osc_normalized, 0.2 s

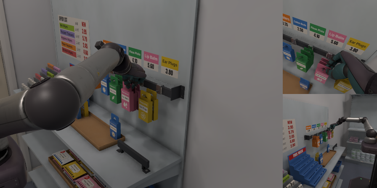R 585 8 289, 17 39 -90, 98 2 19, 0, tips 15 41 124, 24 55 125, 6 53 125, -10 43 55, -22 42 51. Base. Camera -1 -759 642, 60 71 -37, 77 -64 1

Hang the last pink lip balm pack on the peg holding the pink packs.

[0.009, -0.002, -0.006, 0.008, -0.157, -0.038, 1.00, 0.000, 0.000, 0.000, 0.000, 0.000, 0.000, 0.000, 0.000, 0.000, 0.000, 0.000, 0.000, 0.000, 0.000, 0.000, 0.000, 0.000, 0.000]
